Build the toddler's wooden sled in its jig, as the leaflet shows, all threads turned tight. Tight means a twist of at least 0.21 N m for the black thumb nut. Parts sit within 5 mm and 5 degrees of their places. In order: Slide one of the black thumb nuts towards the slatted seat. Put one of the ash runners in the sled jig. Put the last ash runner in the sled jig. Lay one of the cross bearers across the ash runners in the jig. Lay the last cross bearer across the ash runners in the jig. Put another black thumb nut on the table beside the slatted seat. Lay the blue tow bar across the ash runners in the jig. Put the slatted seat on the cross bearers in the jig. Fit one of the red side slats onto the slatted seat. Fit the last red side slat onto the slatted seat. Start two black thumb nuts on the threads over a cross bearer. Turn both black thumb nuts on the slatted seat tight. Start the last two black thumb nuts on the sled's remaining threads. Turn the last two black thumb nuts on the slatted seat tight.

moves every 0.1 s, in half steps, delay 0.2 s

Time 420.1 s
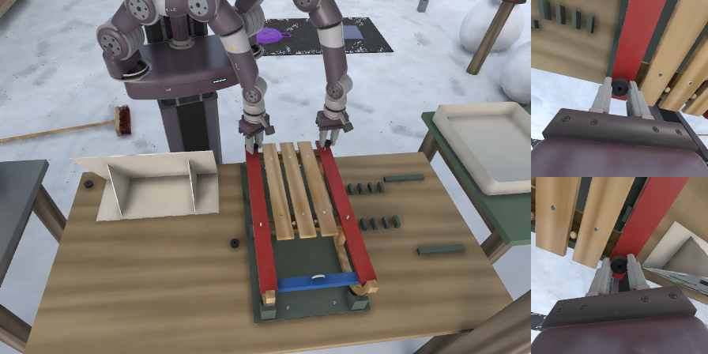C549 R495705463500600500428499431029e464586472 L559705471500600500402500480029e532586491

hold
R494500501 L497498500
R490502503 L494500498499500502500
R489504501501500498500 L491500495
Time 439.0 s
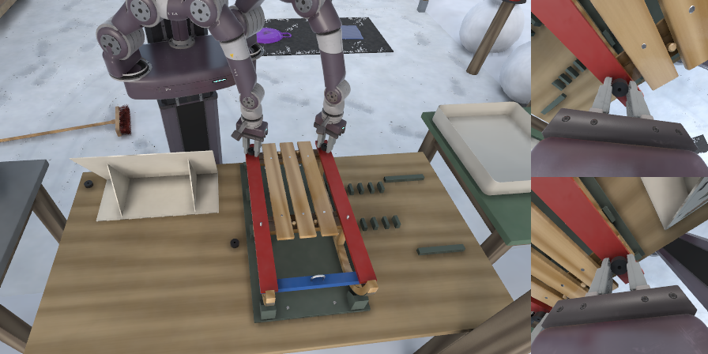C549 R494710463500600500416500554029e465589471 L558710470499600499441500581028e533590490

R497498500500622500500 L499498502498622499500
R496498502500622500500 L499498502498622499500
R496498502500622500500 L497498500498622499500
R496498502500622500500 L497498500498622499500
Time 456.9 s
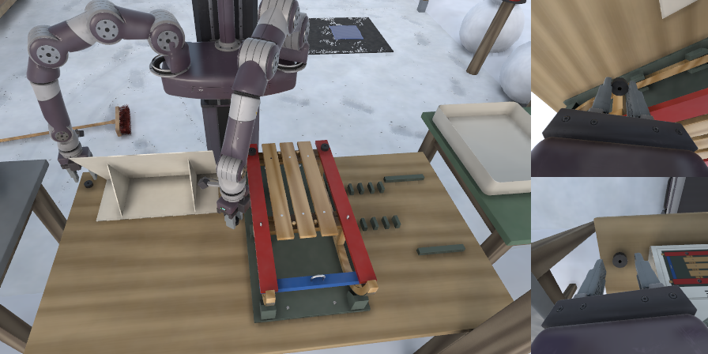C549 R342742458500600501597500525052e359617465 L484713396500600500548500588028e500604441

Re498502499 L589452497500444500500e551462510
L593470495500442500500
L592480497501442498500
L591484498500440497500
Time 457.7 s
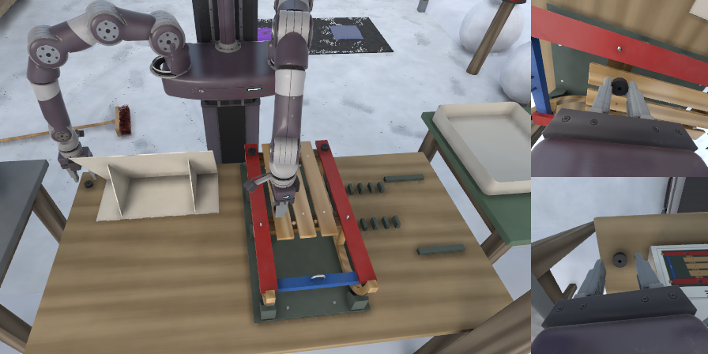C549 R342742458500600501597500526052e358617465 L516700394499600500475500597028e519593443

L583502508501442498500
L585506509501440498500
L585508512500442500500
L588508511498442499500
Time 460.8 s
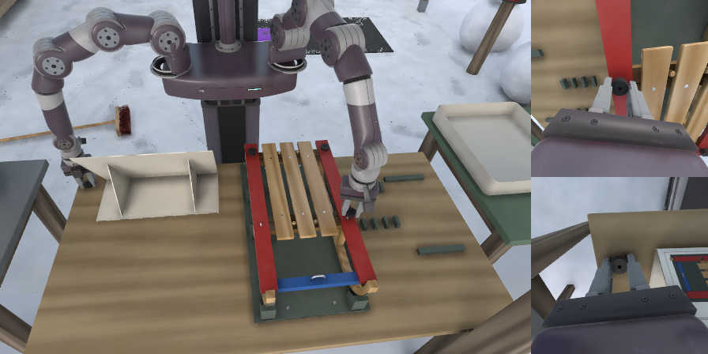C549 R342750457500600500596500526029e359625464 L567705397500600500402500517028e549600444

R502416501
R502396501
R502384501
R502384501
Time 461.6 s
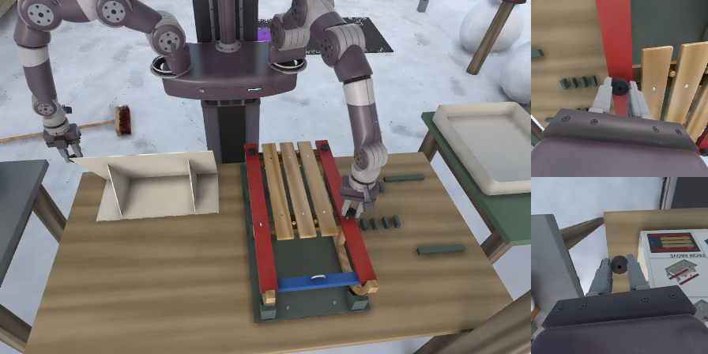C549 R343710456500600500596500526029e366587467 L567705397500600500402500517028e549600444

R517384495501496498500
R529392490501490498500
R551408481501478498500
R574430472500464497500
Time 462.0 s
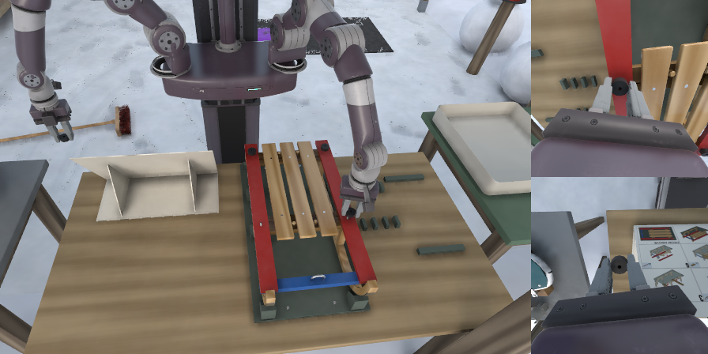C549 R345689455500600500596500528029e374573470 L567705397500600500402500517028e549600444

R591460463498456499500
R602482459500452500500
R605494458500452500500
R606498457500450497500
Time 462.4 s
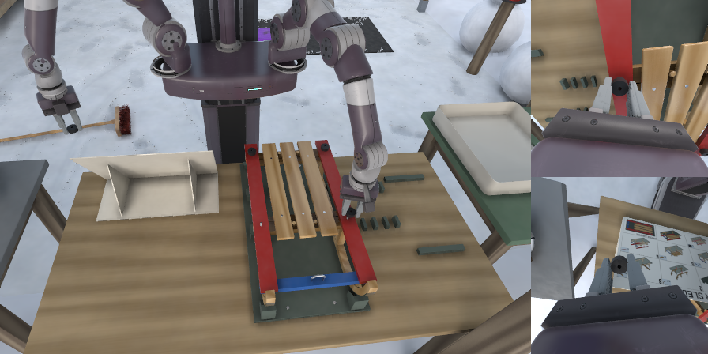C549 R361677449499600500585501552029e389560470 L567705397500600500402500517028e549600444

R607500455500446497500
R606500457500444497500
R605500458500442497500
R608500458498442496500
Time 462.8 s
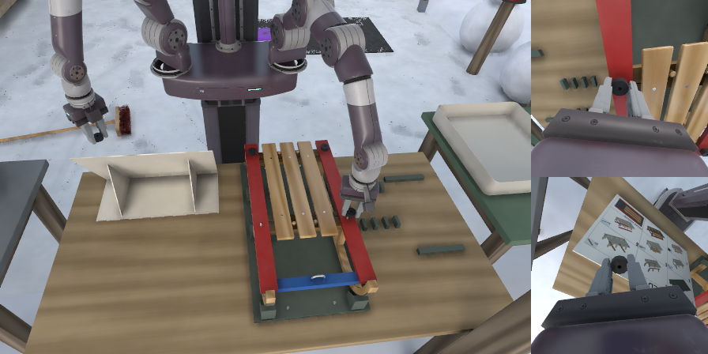C549 R383676439498600501560500580029e401557464 L567705397500600500402500517028e549600444

R609502459498440496500
R608504461500438497500
R608506461500438497500
R608508461500440497500
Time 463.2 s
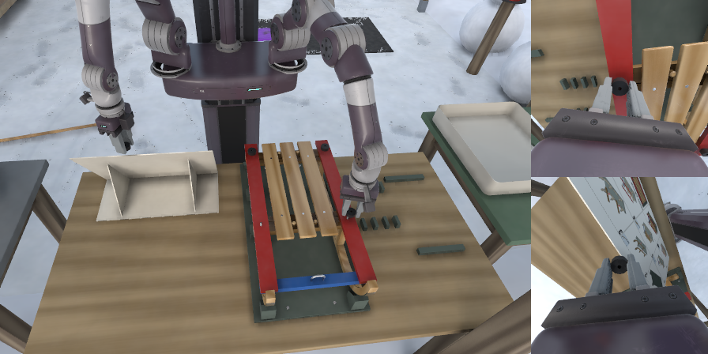C549 R408677429499600501515499599029e417556457 L567705397500600500402500517028e549600444

R610512462500438497500
R605514464500438497500
R604518465498440496500
R604520465498440496500
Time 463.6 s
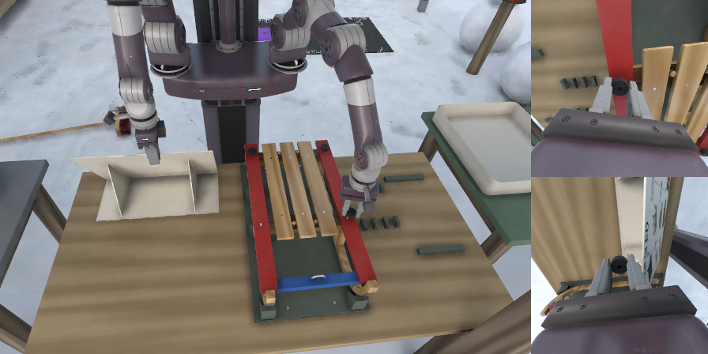C549 R431680421498600501470498596029e430559451 L567705397500600500402500517028e549600444

R604522465500440497500
R604524463500440497500
R605524458498442499500
R602524459498444499500
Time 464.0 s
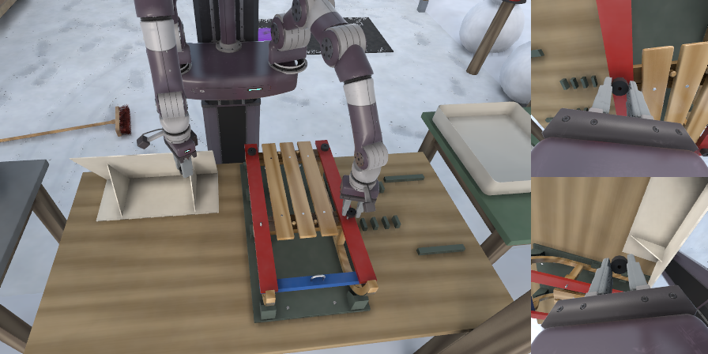C549 R453685414499600501432499574029e444566445 L567705397500600500402500517028e549600444

R602526456500444497500
R600528454500446497500
R600528452500448497500
R598528450500448497500
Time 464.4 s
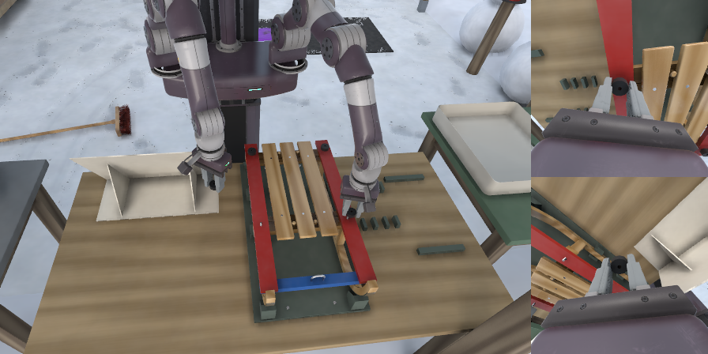C549 R471690405499600501411498546029e454573441 L567705397500600500402500517028e549600444

R595530451497452498500
R594532452497456498500
R582534458498464499500
R565536467500472497500
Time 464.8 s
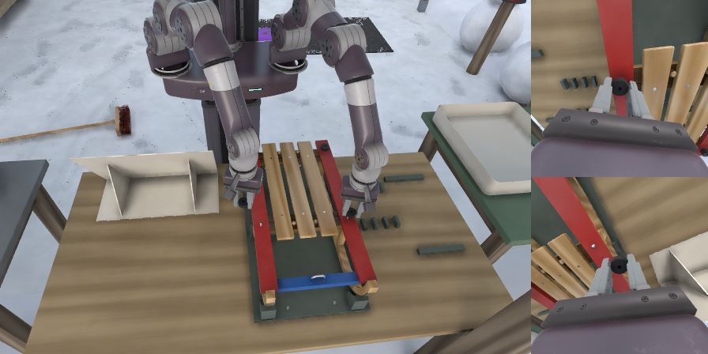C549 R495697394499600501400499508029e468591435 L568706397500600500402500517028e549600444

R535534482
R511528493
R500514500498498499500
hold
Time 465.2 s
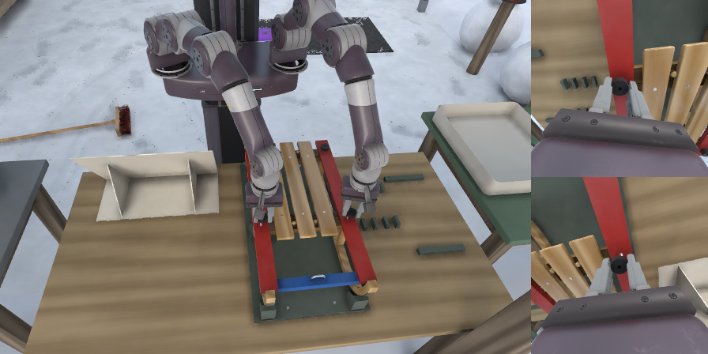C549 R504704389500600501400500495029e473603433 L568706397500600500402500517028e549600444

R498500503
hold
hold
hold
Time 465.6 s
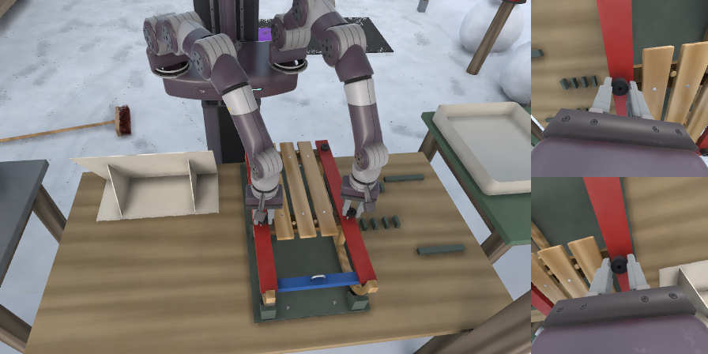C549 R504705389500600500400500495029e473604433 L568705397500600500402500517028e549600444

R496496502
R494496501
hold
hold
hold
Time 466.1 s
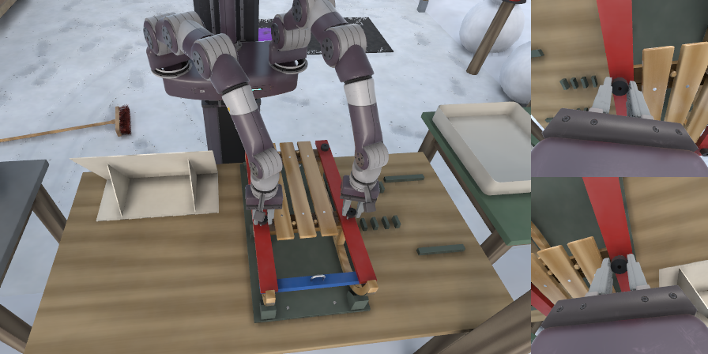C549 R503705389500600500400500495029e473603433 L568706397500600500402500517028e549600444

R496500502 L496498502
R492502504 L492500501502500501500
R492506504498500499500 L490502500
R493506502 L493502499
R496506502 L497504500
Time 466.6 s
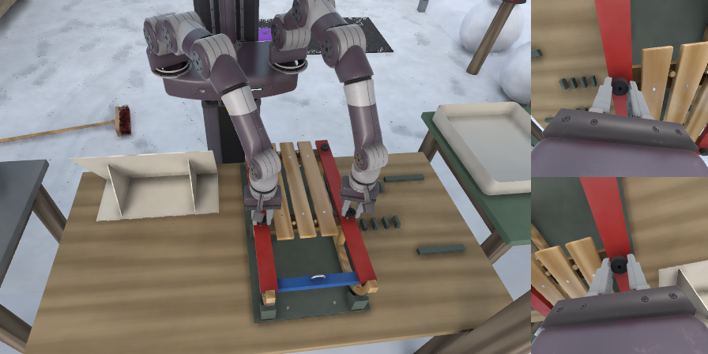C549 R503706389500600500400500495029e472603433 L567706396499600501402499517028e548600443

R498508503 L499506502
R498508503 L499506502
R498510503 L499508502
R497506500 L499510502
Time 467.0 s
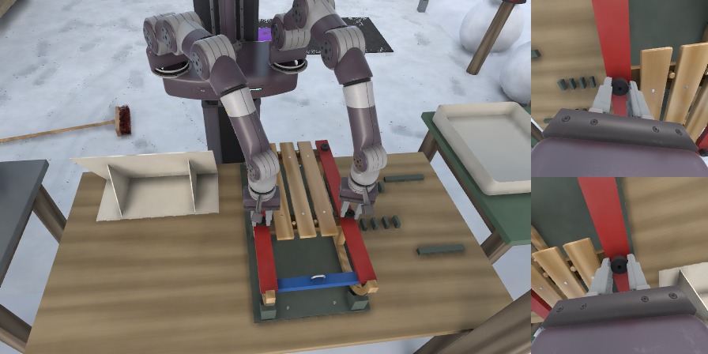C549 R502707389500600500400500495029e472604432 L566707396499600500402499517028e548601443

hold
R497502500500524500500 L499512502500524500500
R497500500500568500500 L499502502498568499500
R497500500500600500500 L499500502498600499500
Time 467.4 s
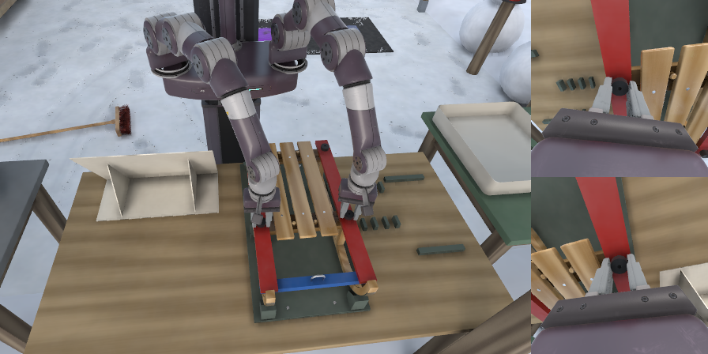C549 R502708389500600500400500501029e472605432 L566709396499600501403499524028e548602443

R497500500500610500500 L499500502500610500500
R497500500500614500500 L499500502500612500500
R497500500500612500500 L499500502500610500500
R497500500500612500500 L499500502500610500500
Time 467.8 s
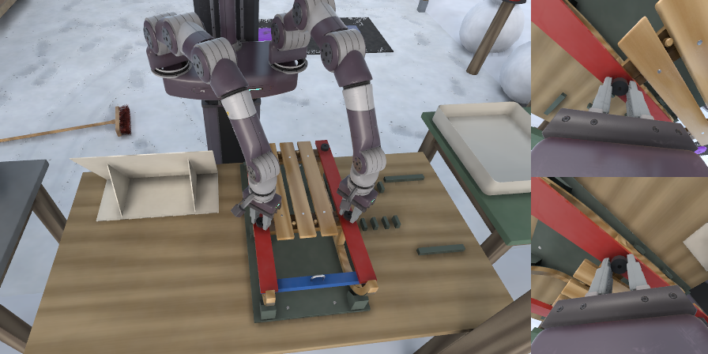C549 R503708389500600500429500570029e473606432 L566709396499600501447499585028e549602443

R497500500500614500500 L499500502500614500500
R497500500498614499500 L498500503500614500500
R497500500498612499500 L498500503500612500500
R497500500498612499500 L498500503499612502500
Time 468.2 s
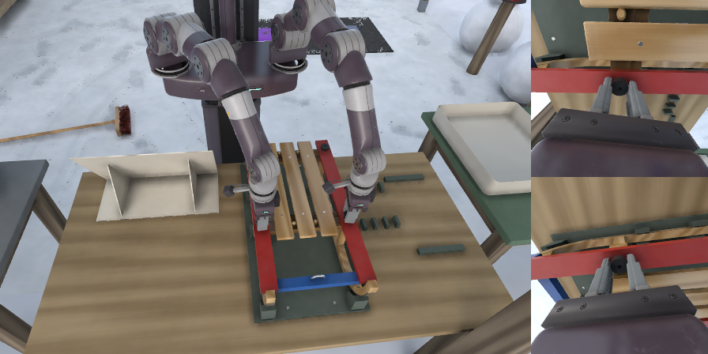C549 R503709389500600500503500600029e473606432 L566709396499600501526500597028e549602442

R497500500498614499500 L498500503499612502500
R497500500498614499500 L498500503500612500500
R497500500498612499500 L499498504500610500500
R496500502498614499500 L499498504500612500500
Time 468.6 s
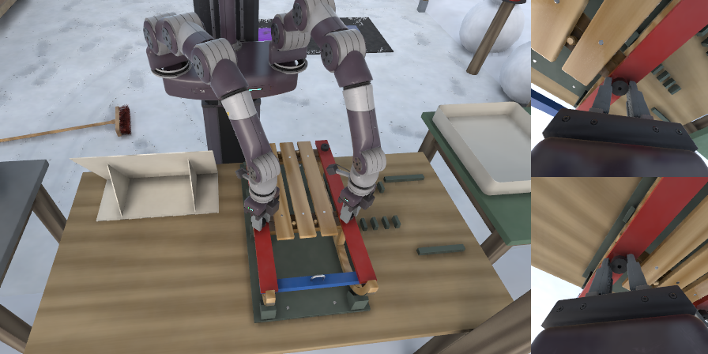C549 R503709389500600500568500573029e473606432 L566709396499600500583500556028e549602442

R496500502498612499500 L499498504500610500500
R496500502498614499500 L499498504500612500500
R496500502500612500500 L499500504500612500500
R497500500500612500500 L499498504500612500500
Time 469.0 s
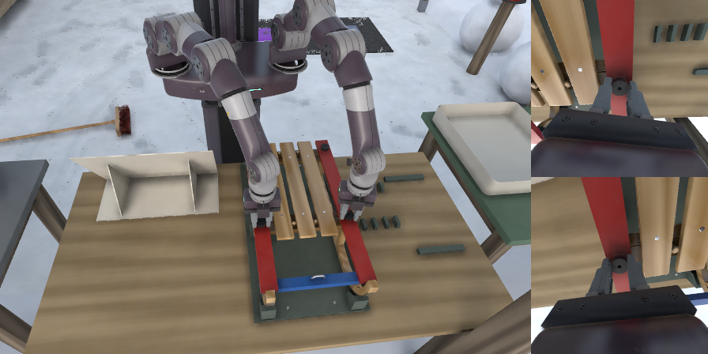C549 R502709389500600500599500489029e473606432 L566709396499600501595501468028e548602442

R497500500498614499500 L499498504500612500500
R497500500498614499500 L502498504500612500500
R497500500498612499500 L502498504500610500500
R497500500498612499500 L502498504500610500500
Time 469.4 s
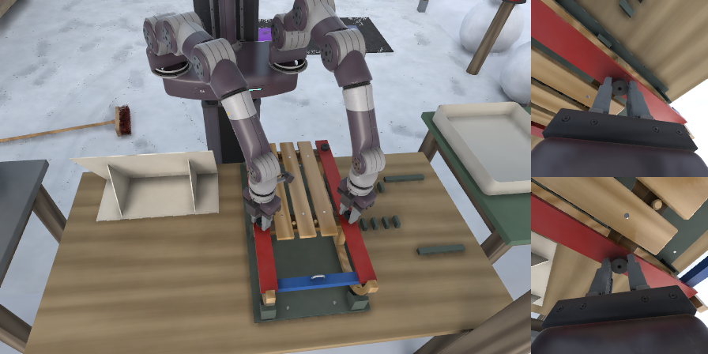C549 R502709389500600500560500420029e473606432 L566709396499600500540501409028e549602442

R497500500498612499500 L500500503500612500500
R497500500498612499500 L500500503498612499500
R497500500498612499500 L502498501498610499500
R497500500498586499500e502496494 L502498501500584500500e497514508
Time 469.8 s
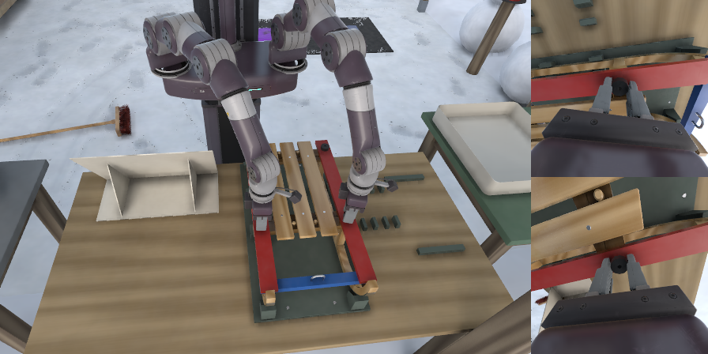C549 R502709389500600500481500402029e472606432 L566709396499600500460500408028e549602442

R497500500498544499500 L502498501498544499500
hold
R497500500499502502500
hold
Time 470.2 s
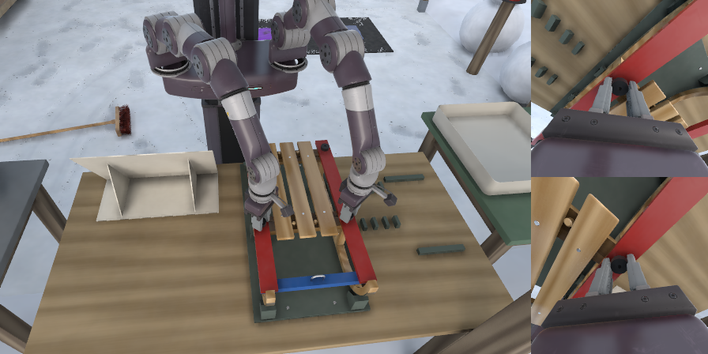C549 R502709389500600500445500416029e473605432 L566709396499600500429499430028e548603443

hold
hold
R499498502500500500500 L499498502500500500500
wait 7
R497500500498448499511 L499498502500450500511
R496500502497398500500 L499498502500400500500
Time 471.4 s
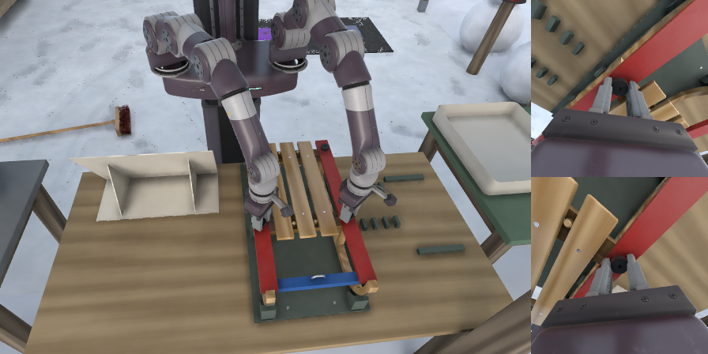C549 R502709389500600501444500417029e473605432 L566709396499600501428500430028e548603443

R496500502499382502500 L499498502500382500500
R498500503502380501500 L500498503500378500500
R499500502502378501500 L500500503501378498500
R499498502500378500500 L500500503501378498500
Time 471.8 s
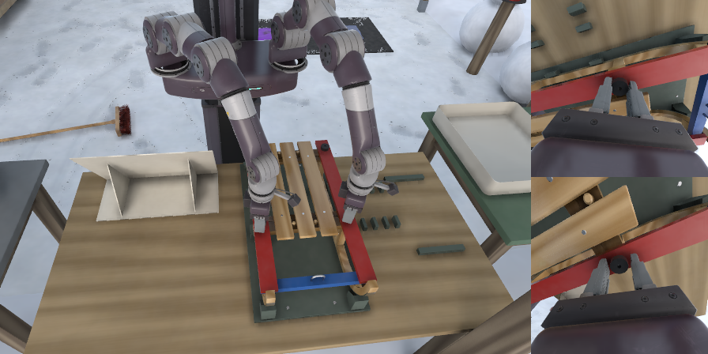C549 R502709389500600500510500401040e473606432 L566709396499600500489500401028e548603443

R499496502500378500500 L499498502500378500500
R496496502500378500500 L496496502500378500500
R496498502500380500500 L496496502500380500500
R496500502500380500500 L499496502500380500500
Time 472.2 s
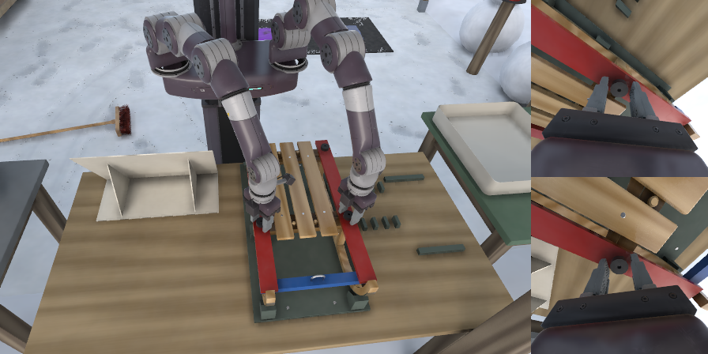C549 R502709389500600500584500446040e473605432 L566709396499600500571501430039e548603443

R499500502500380500500 L499498502500380500500
R499498502500380500500 L498498503500380500500
R498498503499378502500 L498498503500378500500
R498498503499380502500 L499496502500380500500
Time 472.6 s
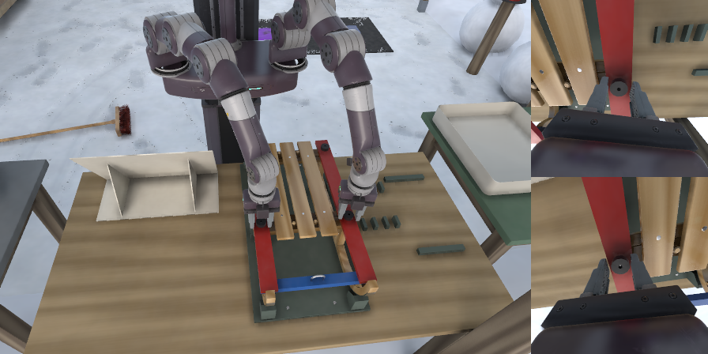C549 R502709389500600500595500532040e472606432 L566709396499600500599501511039e548602443

R498498503500378500500 L498498503500378500500
R499498502500378500500 L496498502500378500500
R497498500500380500500 L497498500500380500500
R497498500499380502500 L499498502500380500500
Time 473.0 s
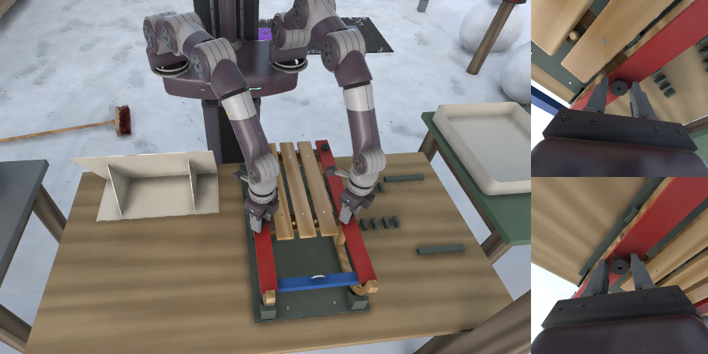C549 R502709389500600500534500594040e472606432 L566709396499600500553500585039e548602443

R498498503499378502500e501504498 L498498503500378500500e499508504
R498496503500378500500 L498498503500378500500
R498496503500378500500 L498496503500378500500
R499498502500378500500 L497496500500378500500
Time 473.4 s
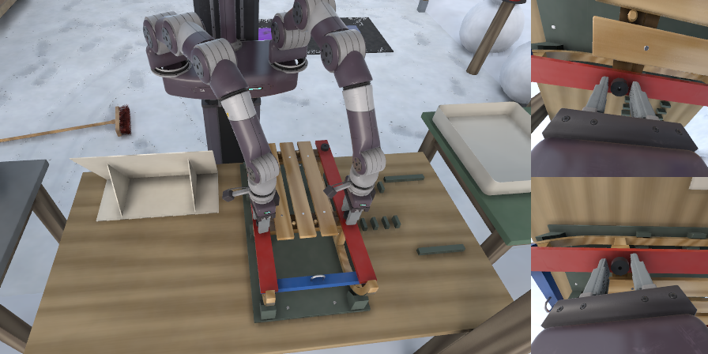C549 R502709389500600500449500586040e472606432 L566709396499600501468499595039e548603443

R499500502499380502500 L497498500500380500500
R497498500499396502481 L499498502500396500481
R498498503500476500500 L499498502498478499500
R498498503500568497500 L499498502498568499500
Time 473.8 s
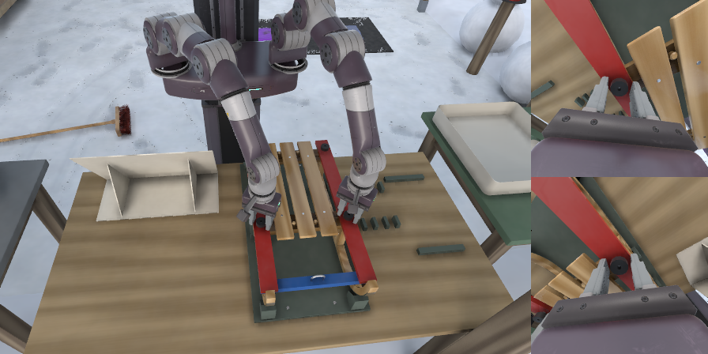C549 R502709389500600500403500525040e473606432 L566709396499600501410499545039e548603443

R496498502500614497500 L499498502498614499500
R496498502500622500500 L499498502498622499500
R496498502500622500492 L499498502498622499493
R496498502500624497500 L499498502498622499500
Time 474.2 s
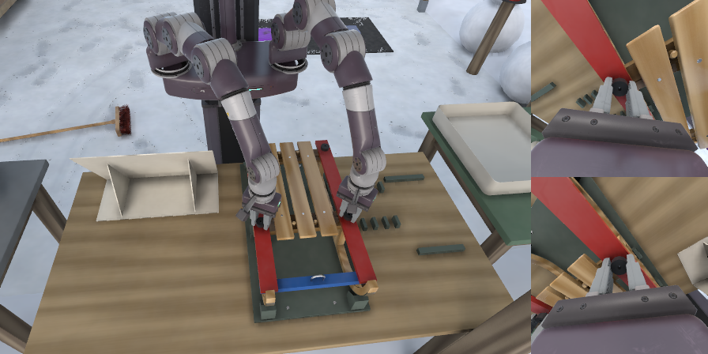C549 R502709389500600500417500556027e473606432 L566709396499600500432499573027e548603443

R496498502501624498500 L498498503498622499500
R497498500498622499500 L498498503498622499500
R497498500498622499500 L498498503500624500500
R497498500498620499500 L498498503500620500500
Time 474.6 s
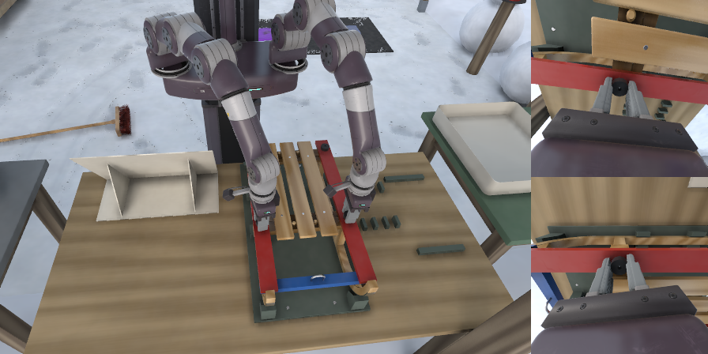C549 R502709389500600500494500600027e473606432 L566709396499600500515500599027e548603443

R497498500498622499500 L498498503500622500500
R497498500498620499500 L498498503500620500500
R497498500498622499500e500502497 L498498503500620500500e499508504
R497498500498620499500 L499498504500620500500
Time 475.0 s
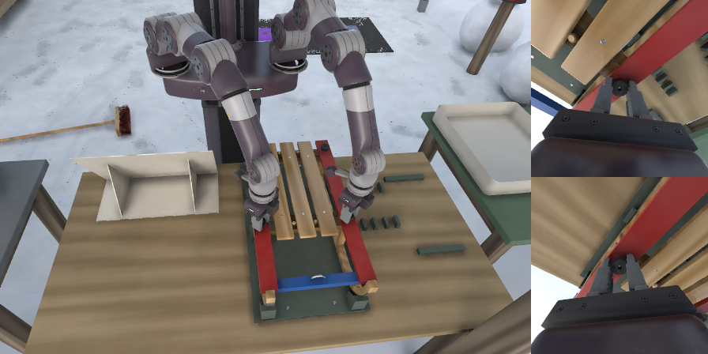C549 R502709389499600500574500568027e473606432 L566709396499600500587500550027e548602442

R496498499498620499500 L499498504500622500500
R496498499498620499500 L499498504500620500500
R496498499497620500500 L499498504500620500500
R496498499497622500500 L499498504500622500500
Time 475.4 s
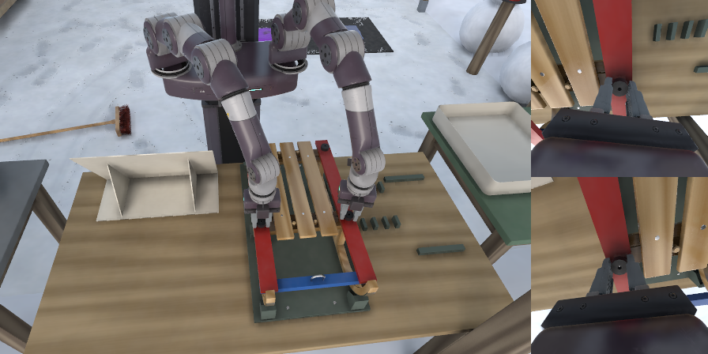C549 R502709389500600501599500485027e472606432 L566709396499600500593501463027e548603443

R496498499498622499500 L499498504500622500500
R496498499498624499500 L500498503500622500500
R494498501499622502500 L500498503500622500500
R494498501499620502500 L500498503498622499500
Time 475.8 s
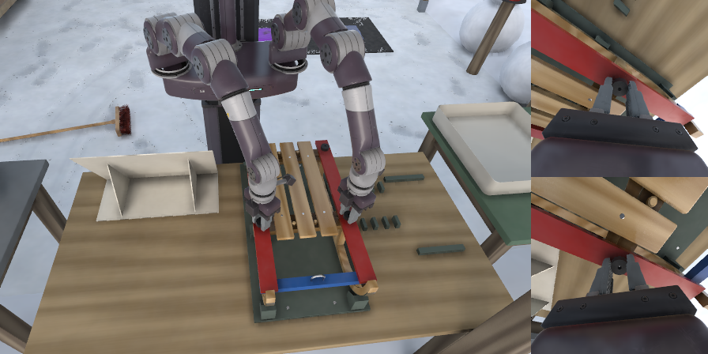C549 R503709389500600501550500413027e472606432 L566709396499600500529501404027e548603443

R494498501498622499500 L500498503498622499500
R494498501498614499500 L500498503498614499500
R494498501499570502500 L500498503498570499500
R494498501499526502500 L500498503500526500500
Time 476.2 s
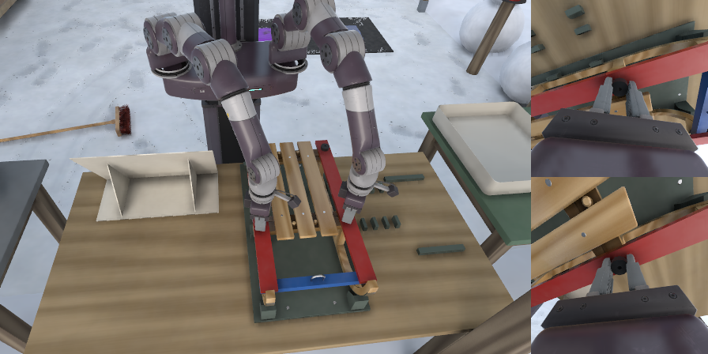C549 R503709389500600500474500403027e472606432 L566709396499600501453500412027e548603443

hold
hold
R499498502500500500500 L499498502500500500500
hold
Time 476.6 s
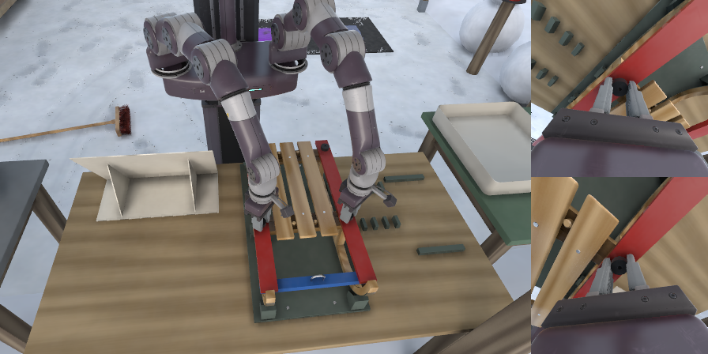C549 R503709389500600500445500417027e472606432 L566709396499600501427500431027e548603443

hold
hold
L499498502500500500500
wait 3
R499498502500492500513 L499498502500492500513
R496498502499450502500 L499498502498448499500
R495498503499404502500 L499498502498404499500
R495498503500382500500 L498496503500384500500
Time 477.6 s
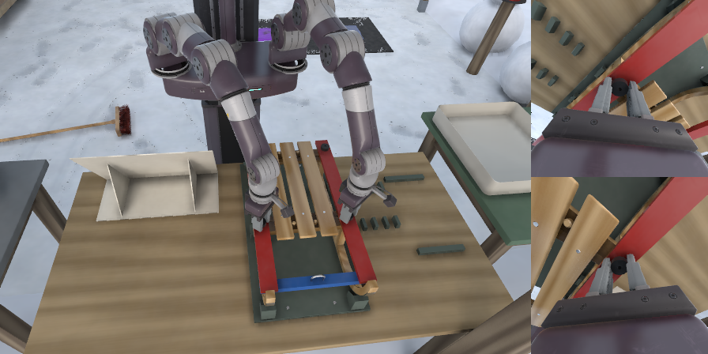C549 R503709389500600500451500413040e473607432 L566709396499600501432500426040e548603443

R496498502500378500500 L498496503500380500500
R497498500500378500500 L498498503500378500500
R499498502500380500500 L499498502500378500500
R498498503500380500500 L499498502500378500500
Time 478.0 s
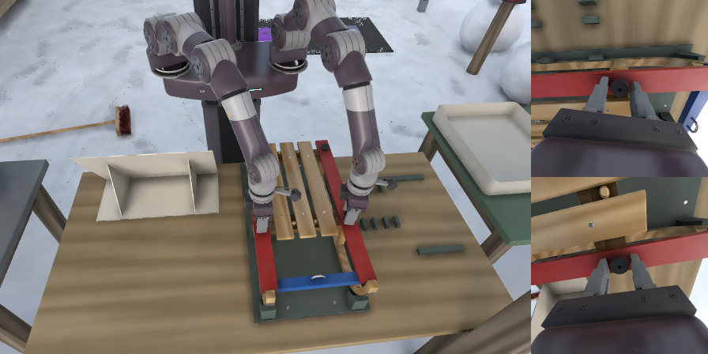C549 R502709389500600500533500406040e472606432 L566709396499600500511500401040e548602443

R498498503500378500500 L497496500500378500500
R496498502500378500500 L496496502500378500500
R497498500499380502500 L498498503500380500500
R499498502499378502500 L499498502500378500500
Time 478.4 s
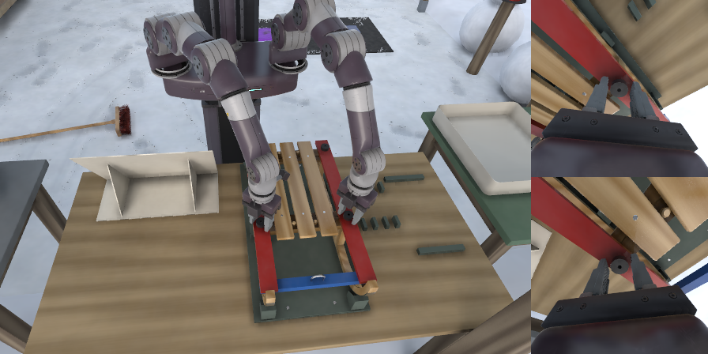C549 R502709389500600500594500466040e472606432 L566709396499600500584501446040e548602442

R499498502502378501500 L499498502500378500500
R498498503502378501500 L498498503500378500500
R498498503500378500500 L498498503500378500500
R498498503500378500500 L497496500500378500500
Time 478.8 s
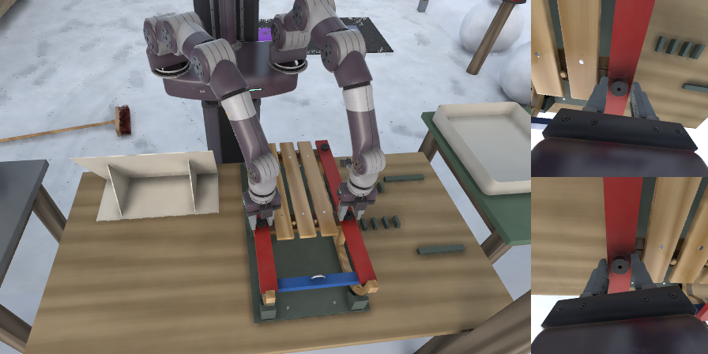C549 R502709389500600500585500552040e472607432 L566709396499600500595500532040e549602442

R496498502499378502500 L499496502500378500500
R496498502499378502500 L498498503500378500500
R499498502500380500500 L498498503500380500500
R499498502500380500500 L497498500500380500500
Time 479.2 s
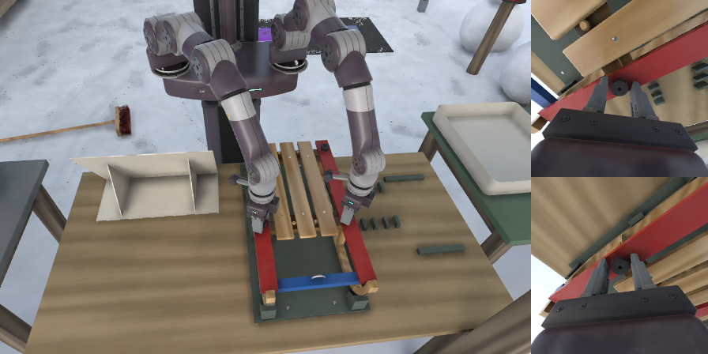C549 R502709389500600500522500597040e472606432 L566709396499600501544500590040e549602442

R498498503500380500500 L497498500500380500500
R498498503500380500500 L498498503500380500500
R499498502500378500500 L498496503498378499500
R499498502499380502500 L499496502498380499500
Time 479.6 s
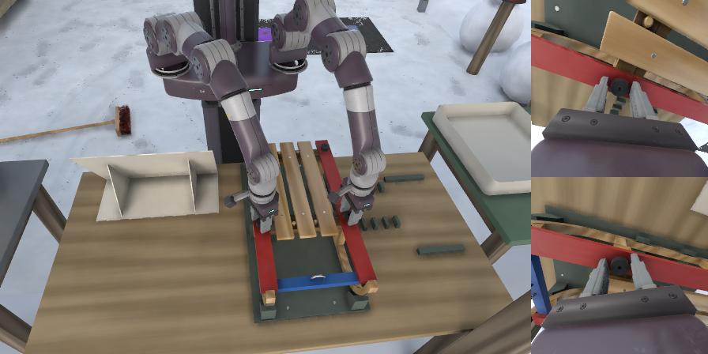C549 R502709389500600500430500571040e472606432 L566709396499600501447499585040e549602442

R496498502499396502480 L499498502500396500480
R496498502500480500500 L498498503500480500500
R499498502500568497500 L498498503500568500500
R496498502500614497500e500502497 L499498502500614500500e498510503
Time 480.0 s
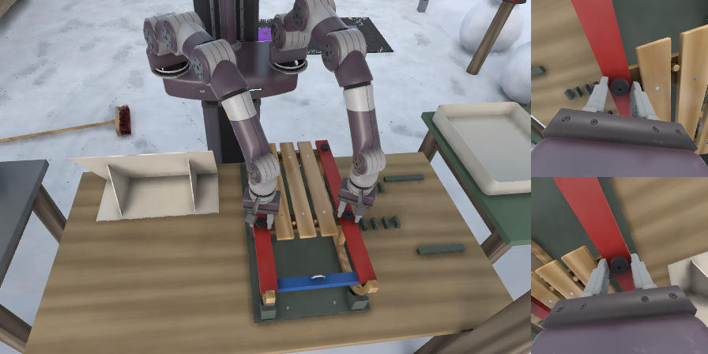C549 R502709389499600500400499505036e472607433 L566709396499600500404499527035e549602442

R496498502500620500500 L499498502498620499500
R496498502500620500500 L499498502498620499500
R496498502498622499500 L499498502500622500500
R496498502498622499500 L498498503500622500500
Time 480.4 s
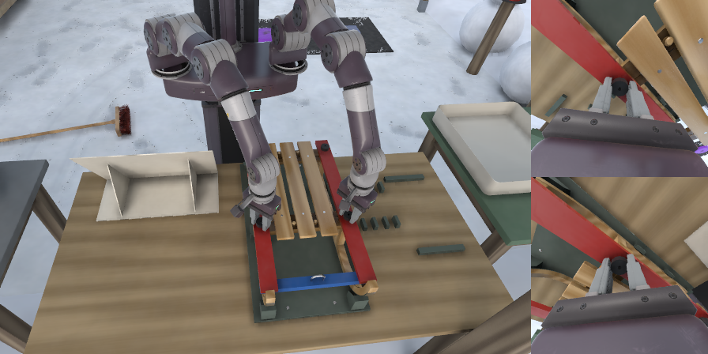C549 R502709389500600500424500565028e472607432 L566709396499600500441499581028e549603443

R497498500498624499500 L498498503498622499500
R497498500498622499500 L498498503500622500500
R497498500498620499500 L498498503500622500500
R497498500498620499500 L498498503500622500500
